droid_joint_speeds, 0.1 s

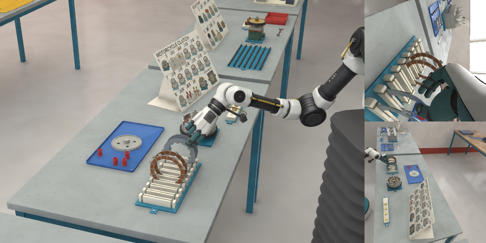R joints 15 22 96 40 -63 -74, 565 -321 131, 54 -29 -79, 46 89 0, 16, tips 15 31 124, 23 62 126, 6 62 125, -10 41 66, -22 39 59. Torso joints 448. Base. Camera 890 1239 1054, -16 -87 -47, -98 18 1

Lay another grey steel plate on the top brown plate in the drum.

[0.02, -0.01, -0.08, 0.02, 0.04, -0.05, 0.84, 0.000, 0.000, 0.000, 0.000, 0.000, 0.000, 0.000, 0.000, 0.000, 0.000, 0.000, 0.000, 0.000, 0.000, 0.000, 0.000, 0.000, 0.000, 0.00]
